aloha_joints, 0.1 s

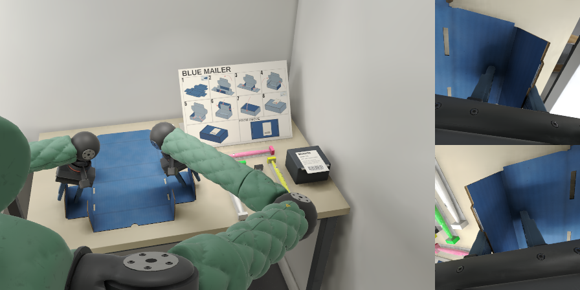R joints 60 34 -71 87 46 -102 33, 865 -240 879, 9 -37 -92, -22 90 -38, 41. L joints 64 31 -81 93 61 -109 75, 769 145 878, -9 38 -92, -22 89 39, 40. Torso joints 773. Base. Camera -293 -334 1880, 81 0 -59, 2 -100 2
[1.122, 0.538, -1.409, 1.631, 1.070, -1.898, 1.301, 0.36, 1.045, 0.592, -1.237, 1.517, 0.808, -1.785, 0.579, 0.37, 0.773, 0.000, 0.000, 0.000]

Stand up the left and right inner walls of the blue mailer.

[1.133, 0.529, -1.429, 1.618, 1.078, -1.906, 1.304, 0.36, 1.046, 0.587, -1.251, 1.518, 0.785, -1.791, 0.588, 0.37, 0.773, 0.000, 0.000, 0.000]
